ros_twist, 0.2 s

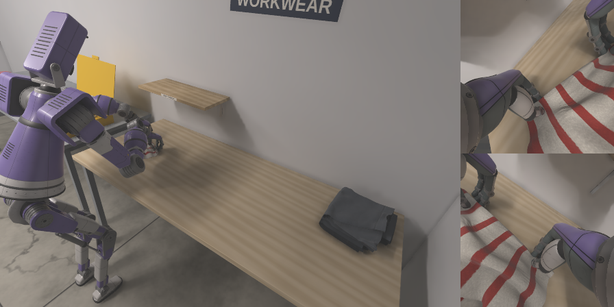R 516 -81 825, 3 -1 -100, 97 -23 3, 3, tips 14 39 123, 21 56 127, 4 58 125, -13 59 123. L 596 94 822, 2 -2 -100, -86 51 -3, 14, tips 15 -34 124, 22 -62 127, 3 -63 126, -14 -67 124. Base. Camera -371 -1121 1639, 74 42 -53, 53 -85 7

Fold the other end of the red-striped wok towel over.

right_twist: {linear: {x: 0.007, y: 0.000, z: -0.001}, angular: {x: 0.00, y: 0.00, z: 0.00}}
right_gripper: {position: 0.035}
right_thumb: {thumb_x: 0.002, thumb_y: -0.026, thumb_z: 0.001}
right_index: {index_x: 0.002, index_y: 0.020, index_z: -0.004}
right_middle: {middle_x: 0.001, middle_y: 0.023, middle_z: -0.005}
right_ring: {ring_x: 0.004, ring_y: 0.006, ring_z: -0.004}
left_twist: {linear: {x: 0.009, y: -0.007, z: -0.001}, angular: {x: 0.00, y: 0.00, z: 0.00}}
left_gripper: {position: 0.056}
left_thumb: {thumb_x: -0.002, thumb_y: 0.036, thumb_z: -0.003}
left_index: {index_x: -0.003, index_y: -0.024, index_z: -0.011}
left_middle: {middle_x: 0.002, middle_y: -0.019, middle_z: -0.004}
left_ring: {ring_x: 0.003, ring_y: -0.003, ring_z: -0.005}
cmd_vel: {linear: {x: 0.000, y: 0.000}, angular: {z: 0.00}}
